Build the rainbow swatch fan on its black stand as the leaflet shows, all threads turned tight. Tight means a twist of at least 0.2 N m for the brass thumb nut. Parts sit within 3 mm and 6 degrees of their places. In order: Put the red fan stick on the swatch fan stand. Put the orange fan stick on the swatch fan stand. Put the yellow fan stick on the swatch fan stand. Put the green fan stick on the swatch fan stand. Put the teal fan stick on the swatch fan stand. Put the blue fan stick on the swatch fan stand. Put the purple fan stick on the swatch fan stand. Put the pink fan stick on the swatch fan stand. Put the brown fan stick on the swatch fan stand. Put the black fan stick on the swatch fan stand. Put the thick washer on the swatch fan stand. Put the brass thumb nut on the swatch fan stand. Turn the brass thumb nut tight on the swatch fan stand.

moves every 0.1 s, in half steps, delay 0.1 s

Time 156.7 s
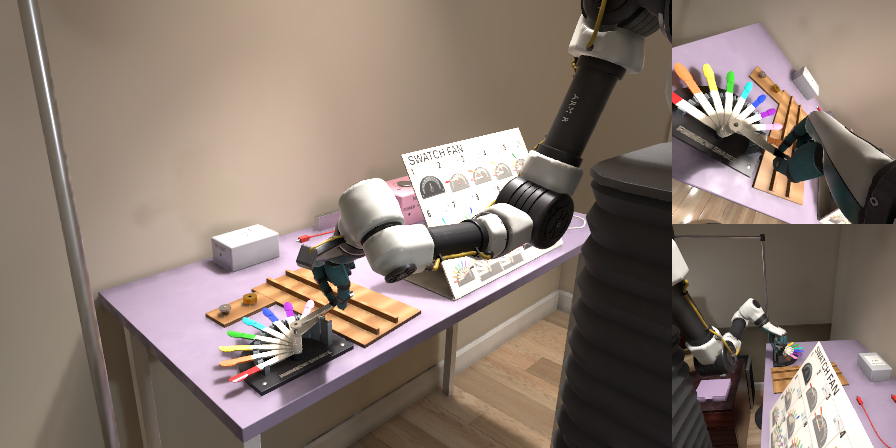C521 R499611451516597519437495577002t515534624i516559625m506544570r490541563l479539557e579577458

R501504504
R501502502
R501502502
R502502501
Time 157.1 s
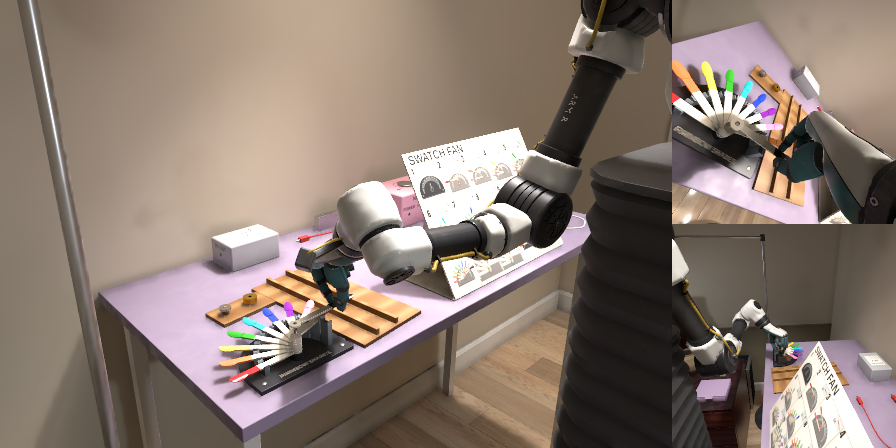C521 R499612451516597519437495577002t515534624i516559625m506544570r490541563l479539557e579577459

R502502501
R502500499
R502500499
R502500499
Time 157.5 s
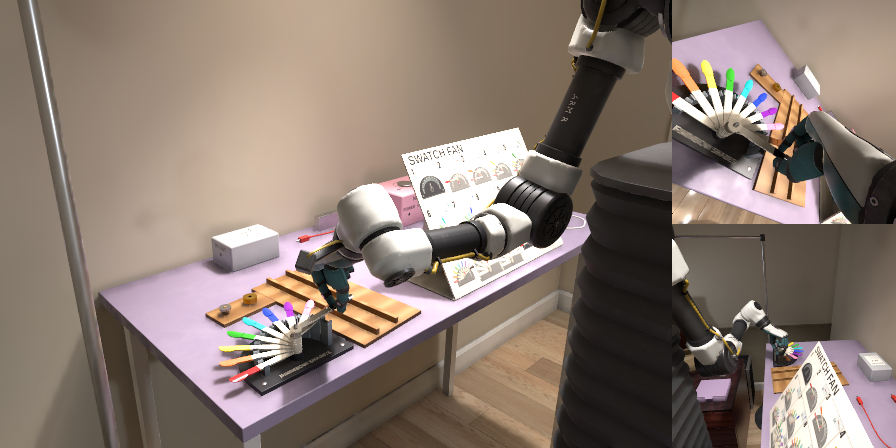C521 R499613452516597519437495577002t515534624i516559625m506544570r490541563l479539557e579577459

R499502498
R501502498
R503502495
R503504497
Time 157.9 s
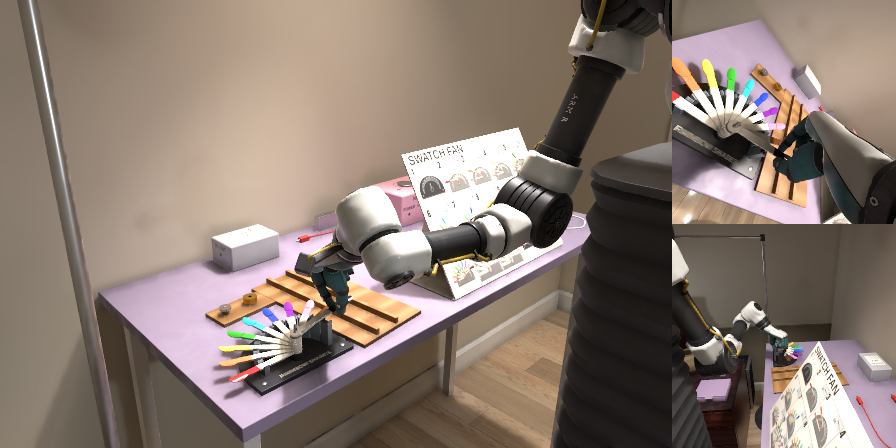C521 R499614451516597519437495577002t515534624i516559625m506544570r490541563l479539557e579577458

R502506499
R502504501
hold
hold
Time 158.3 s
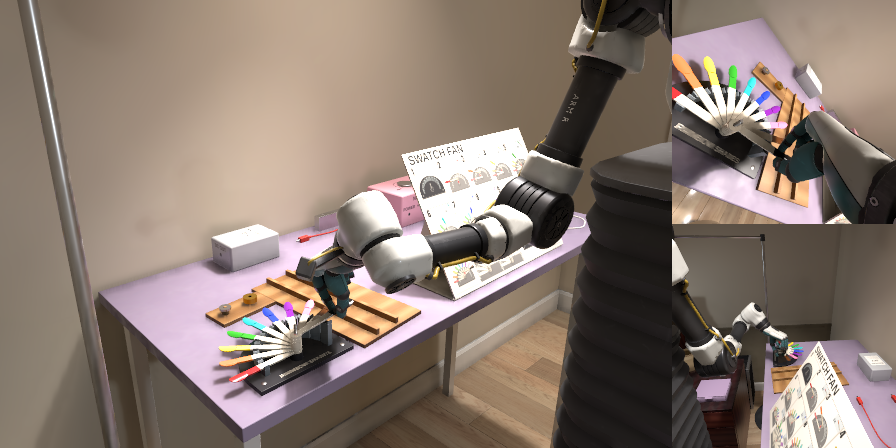C521 R499616451516597519437495577002t515534624i516559625m506544570r490541563l479539557e580577459

hold
R500504500
R500510500
R502512499
R501508498
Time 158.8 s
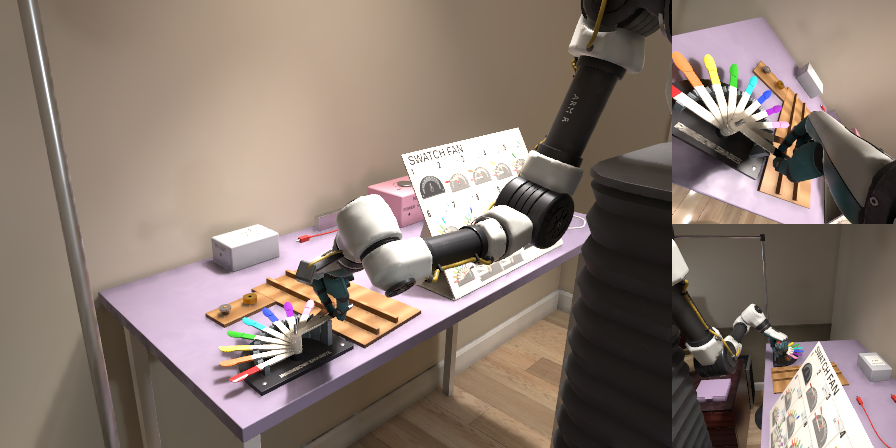C521 R499618452516597519437495577002t515534624i516559625m506544570r490541563l479539557e580577459

hold
hold
hold
hold
Rt500501500i500499500
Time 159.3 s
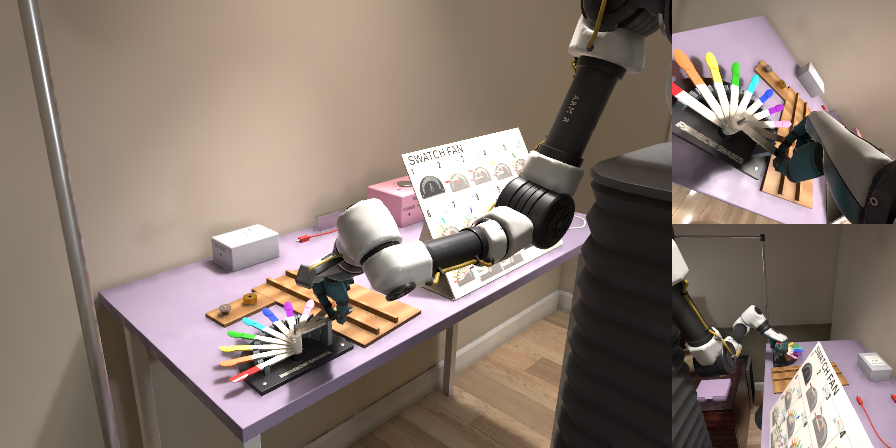C521 R499618451516597519437495577002t515534624i516559625m506544570r490541563l479539557e580577458

Rt500499500i500501500
Rt500497500i500503500
Rt500494500i499506500
Rt500494500i499507500m500500502r500500502l500500501
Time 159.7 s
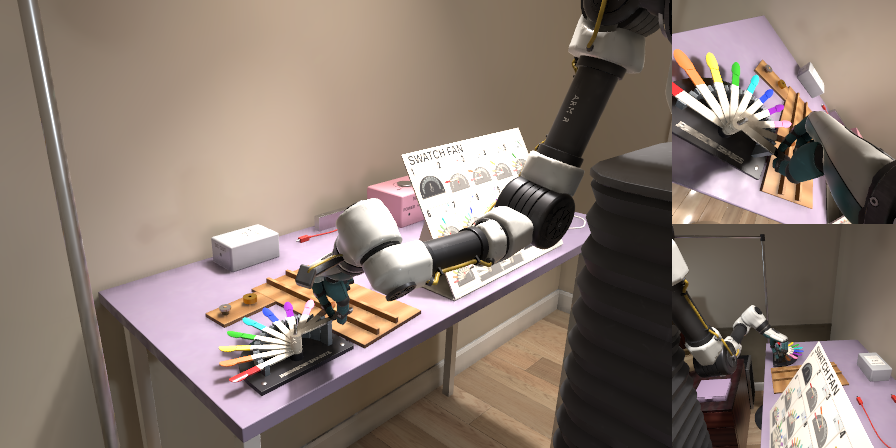C521 R499618451516597519437495577006t515532625i516561625m506544570r490541563l479539557e580577458

Ri499505500l500500502
Ri500502500m500500502r500500502
R502494499m500500502r500500502l500500502
R502478499
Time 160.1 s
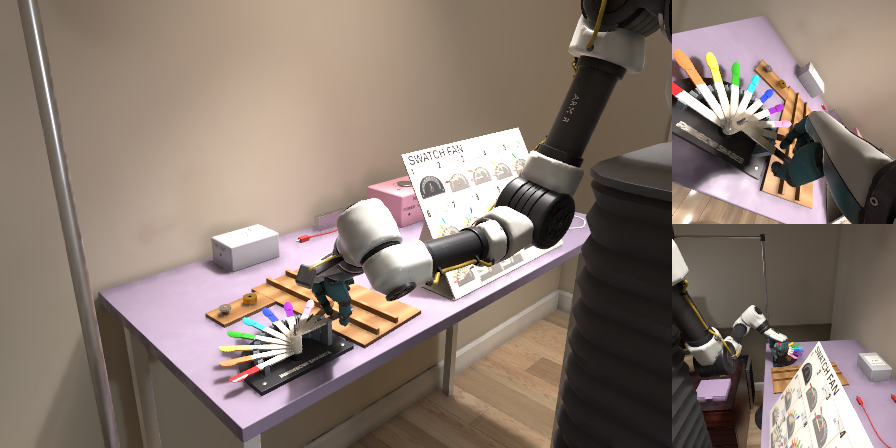C521 R499618451516597519437495577012t515527625i515565625m507543572r490541565l479539559e580577458

R502458499i500502501m500500502r500499501
R500450500i500501500
R502456499
R502474499
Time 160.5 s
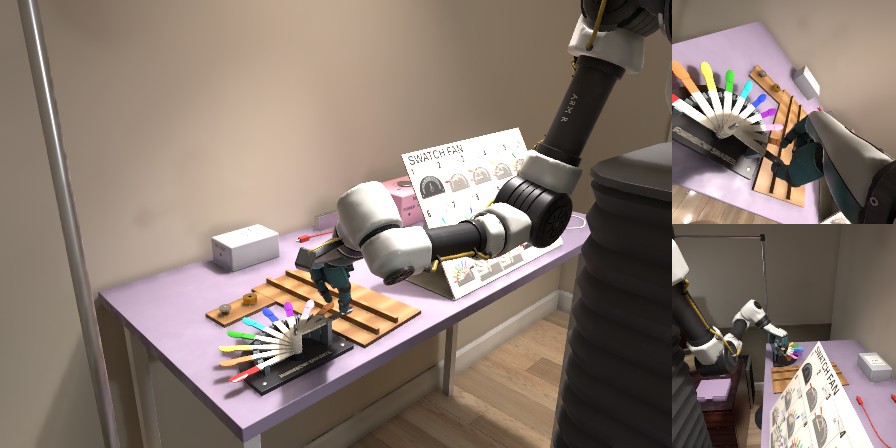C521 R499611452516597519437495577013t515527625i515566625m507543574r490540566l478539559e578577459

hold
hold
hold
Rt500488500i500512500
Rt500476500i500524500
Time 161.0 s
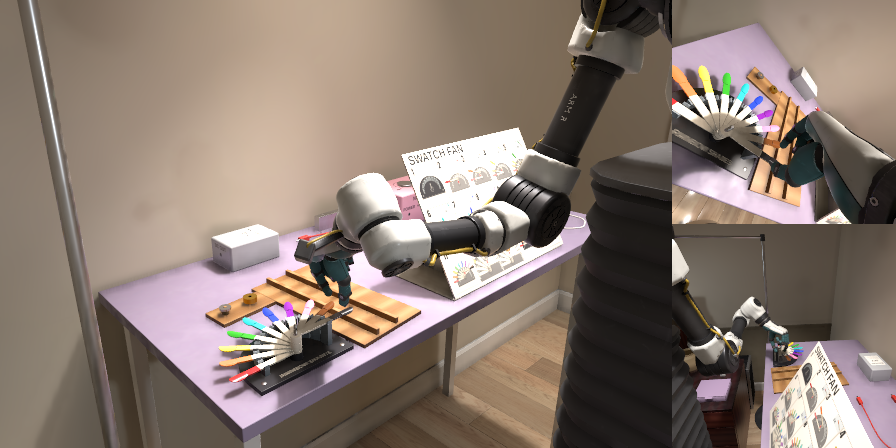C521 R499610452516597519437495577015t515526625i515568625m507543574r490540566l478539559e578577459

Rt500467500i500533500
Rt500473499i500526499
Rt500482498i500516498
Rt500492498i500506498
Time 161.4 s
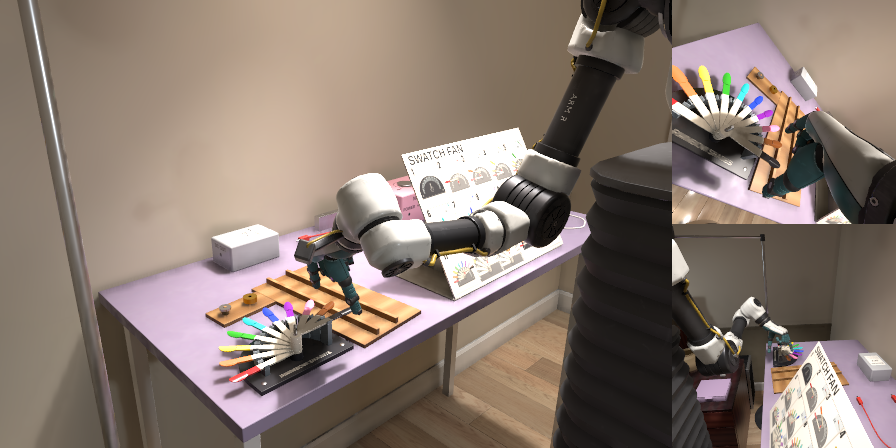C521 R499610452516597519437495577066t515492624i515602625m507543574r490540566l478539559e578577459

hold
hold
hold
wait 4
R483498505499498502500t500502500i500496501
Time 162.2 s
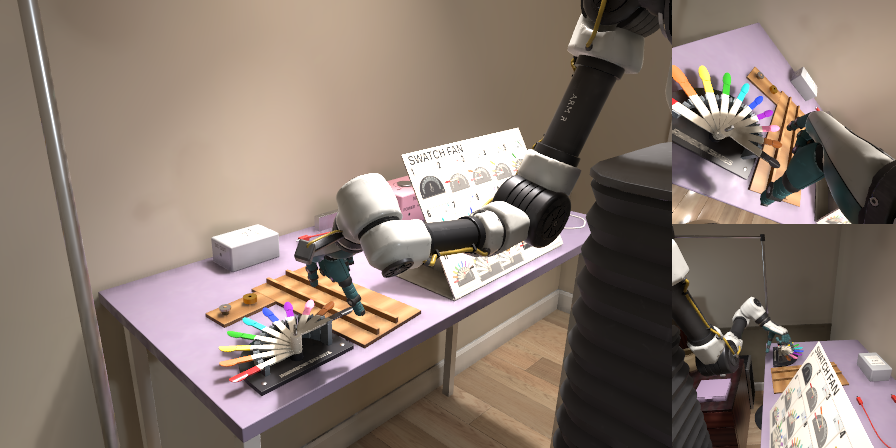C521 R499610452516597519437495577071t515488623i515605624m507543574r490540566l478539559e578577459

R458500513497496505500t500511501i500482501
R428504526493490506500t500514501i500483501
R408506535489486507500t500515501i500486501
R388510547486480510500t500513500i500487500
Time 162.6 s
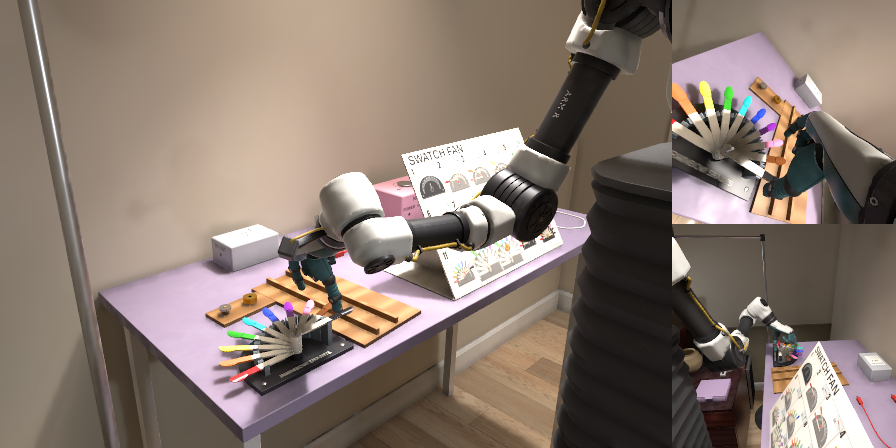C521 R486611456512598516432496574049t515501624i515588625m507543574r490540566l478539559e571574463

R376512556484478510500t500513500i500487500
R372514562482474511500t500513500i500489500
R377514560482474511500t500512500i500495500
R392516554484476510500t500510500i500495500
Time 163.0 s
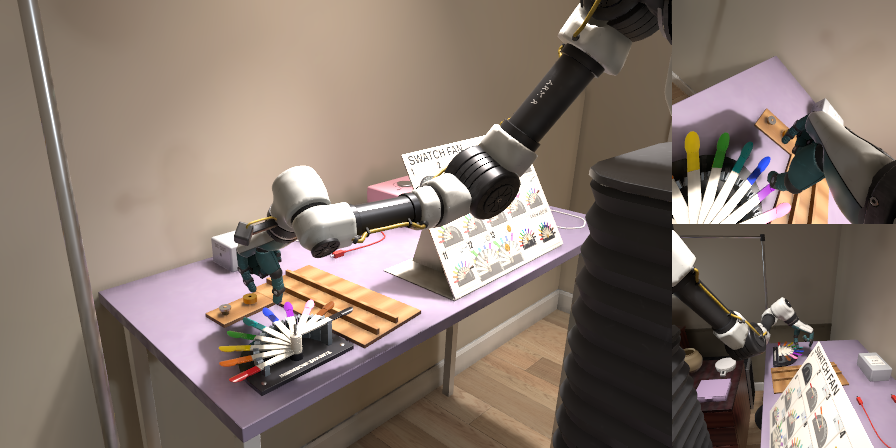C521 R461615467505600506421500562027t515517624i515575625m507543574r490540566l478539559e557565471

R413518544488480509500t500499500
R443518528493486506500t501507499i501486498m500500498r500500498l501500499
R471518514497492505500t500502500i500497500m499500500r500501500l501500500
R491510505t501514498i501489498m500500498r500501498l500500499
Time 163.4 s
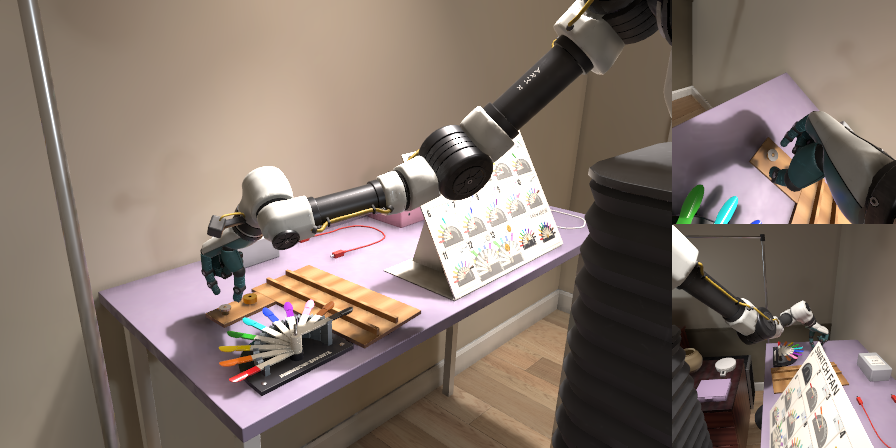C521 R448619473501600501416501554016t516523624i516565625m506543573r490540565l479539559e549558469

R501502502499498502500t499500500i499505501m500500501r500500501l500500501
R502496499
Ri499507501
hold
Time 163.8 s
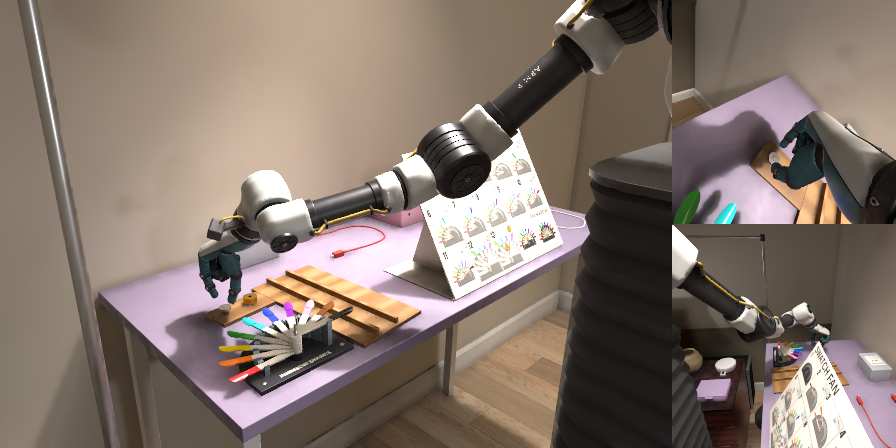C521 R448620473500600500415500553017t515524624i515569625m507543574r490540566l479539560e548558469

hold
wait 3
R504494501
hold
R504494501
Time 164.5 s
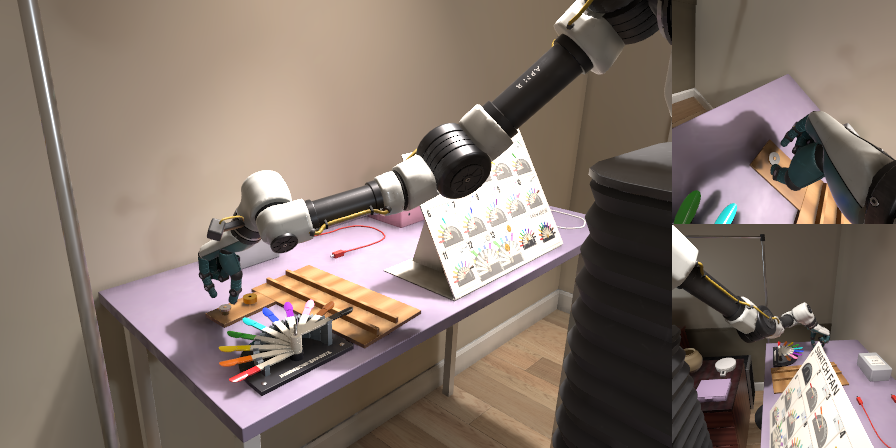C521 R448620473500600500415500553019t515523624i515570625m507543574r490540566l479539560e549558469

hold
hold
R502508501
R502518501
R502524501
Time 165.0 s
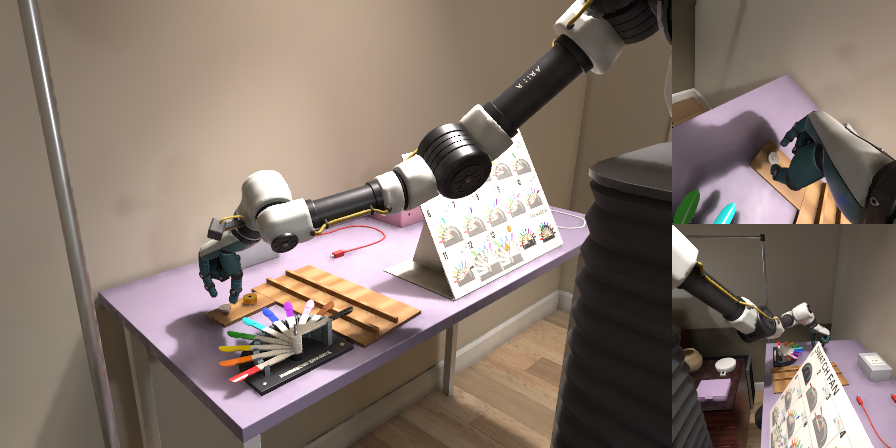C521 R448621474500600500415500553019t515523624i515570625m507543574r490540566l479539560e548558468

R502518499
R504512499
R504504499
hold
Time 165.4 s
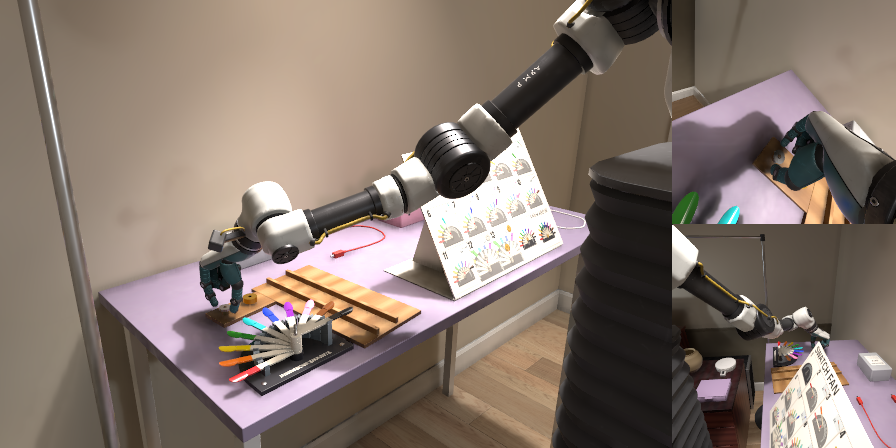C521 R448626474500600500415500553019t515523624i515570625m507543574r490540566l479539560e547557466

hold
R504496499t500505500i500495500
hold
Ri500495500
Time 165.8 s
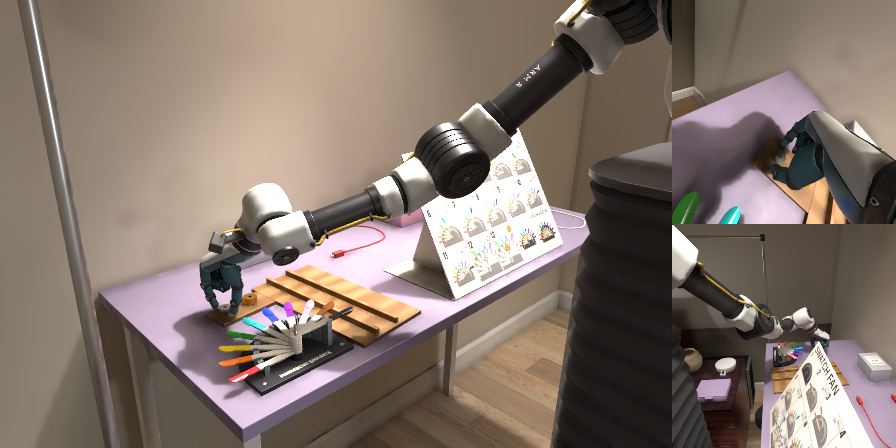C521 R448626474500600500415500553014t515526624i515567625m507543574r490540566l479539560e547557466

Rt500504500i500495500
Ri500495500
Rt500499500i500495500
Rt500498500i500495500
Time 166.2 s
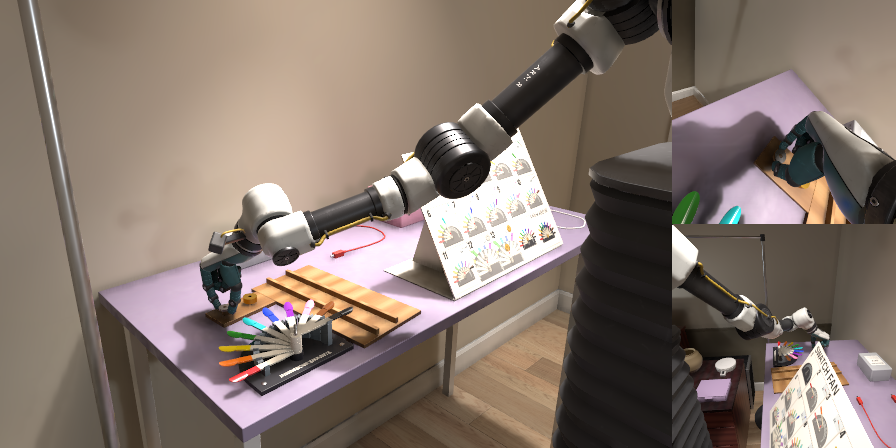C521 R448626474500600500415500553009t515528624i515562626m507543574r490540566l479539560e547557466

Rt500503499i500497499
R502492499t501507499i501497499m500500498r500500498l500500498
R504478499i501496498m500500497r500500497
R507460496500502500500l501500497
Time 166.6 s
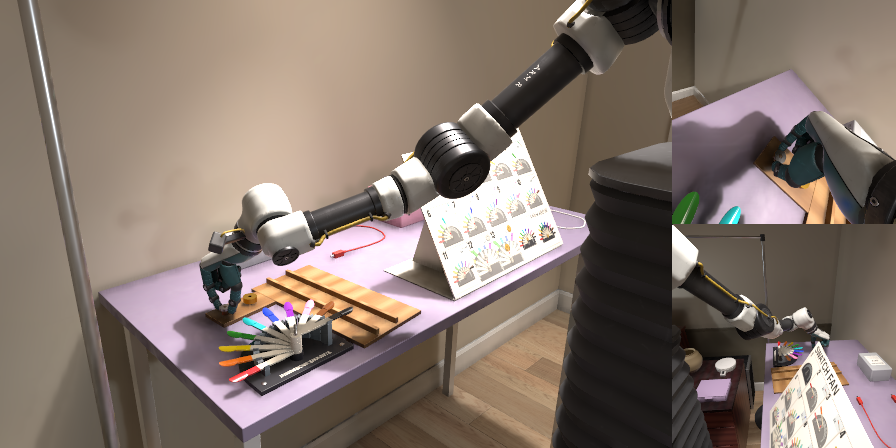C521 R447625474500600500415500553008t515529624i516561626m507544573r490540564l478539558e548557467

R523448486499504496500t500504500m500500497r500500497
R542446472496504493500t500504499m500500497r500501498l501501498
R563448456495504489500i500496499r500501498l500501498
R580454443495502489500
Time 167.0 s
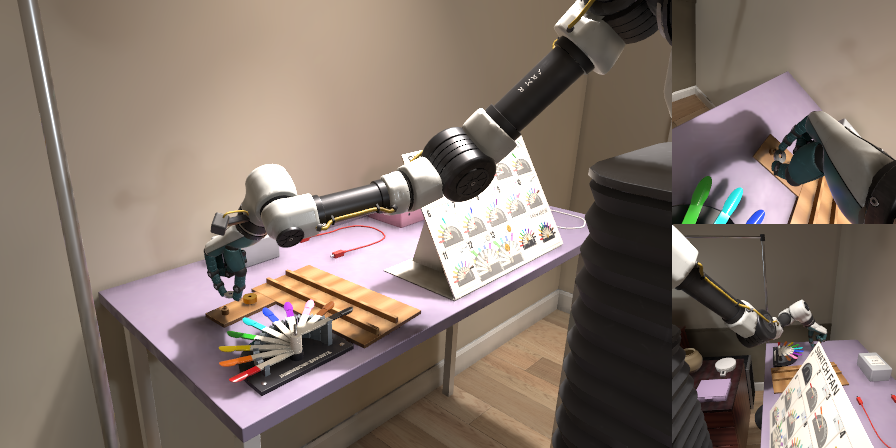C521 R453616470503600498416503555008t515529625i516561625m507544570r490541562l479540556e551560471

R594468435497498488500
R600482434500494492500
R599492430503492497500
R594494427502494501500
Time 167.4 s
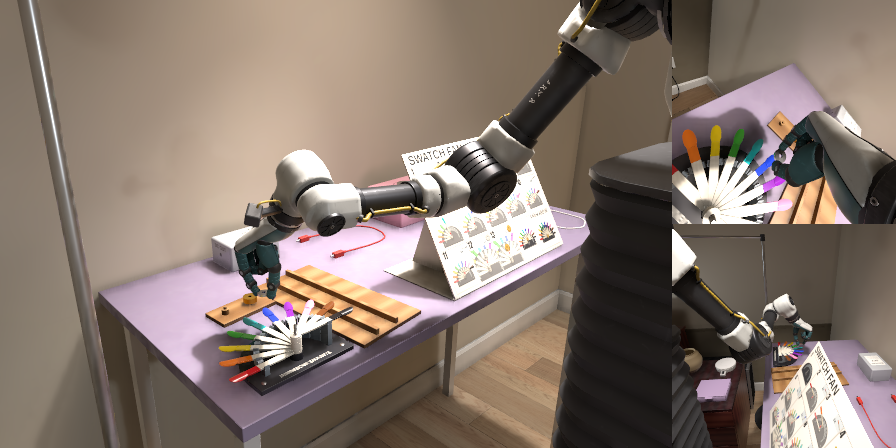C521 R473611456508600498415508553008t515529624i515561625m507544569r490541561l479540555e565569475

R579494431502500508500
R564492437503504510500
R545492451503504510500
R529494467502504508500
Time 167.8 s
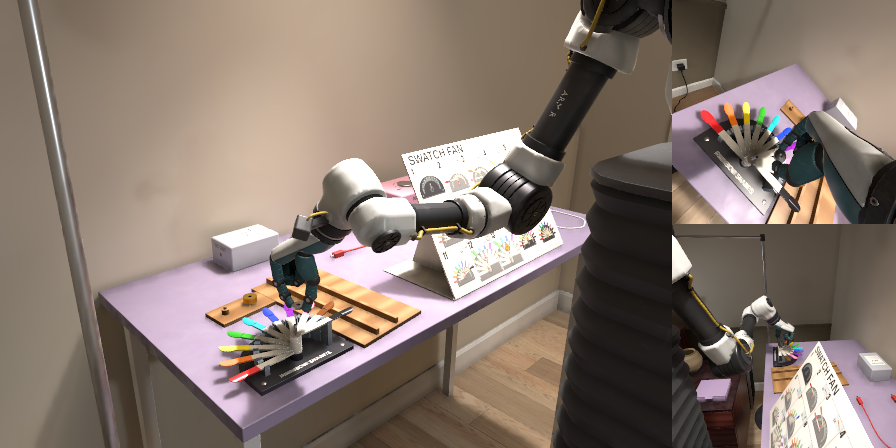C521 R486610444502600500416502554008t515529624i515561625m507544569r490541561l479540555e577576467

R514496484
hold
hold
hold
